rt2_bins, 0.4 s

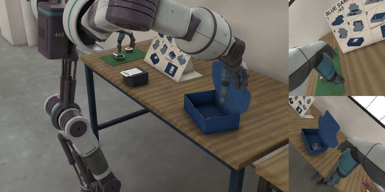R 382 -557 1107, 0 0 -100, 96 29 0, 119, tips 21 -14 151, 30 130 153, 6 131 155. L 580 547 926, 0 0 -100, -98 -18 0, 90, tips 22 -3 153, 30 -113 155, 6 -113 154. Base. Camera -579 -1381 1741, 49 73 -47, 82 -57 -2

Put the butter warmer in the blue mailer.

0 128 128 128 128 128 128 0 128 128 128 128 128 128 128 128 128 132 181 104 128 127 130 62 128 128 128 128 128 128 128 128 128 128 128 128
